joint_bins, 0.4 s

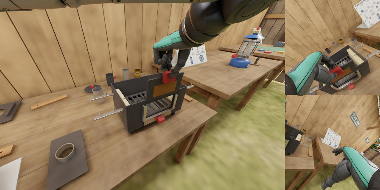R joints 89 133 -43 125 117 -36 4, 479 -442 314, 46 1 -89, 89 0 46, 96, tips 16 -13 123, 24 106 124, 6 106 126, -10 40 66, -21 39 59. L joints 147 -1 -92 80 72 -98 102, 602 -109 284, 24 -3 -97, -89 -41 -20, 9, tips 13 -30 124, 22 -55 125, 6 -54 125, -10 -43 56, -20 -38 54. Torso joints 48. Base. Head -3 9. Camera 289 -5 406, 83 -5 -56, -5 -100 2

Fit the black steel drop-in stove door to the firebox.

128 128 128 128 128 128 128 255 128 128 128 128 128 128 128 128 128 128 128 128 128 128 128 125 129 126 130 126 130 130 0 128 128 128 128 128 128 128 128 128 128 128 128 128 128 128 128 128 128 128 128 128
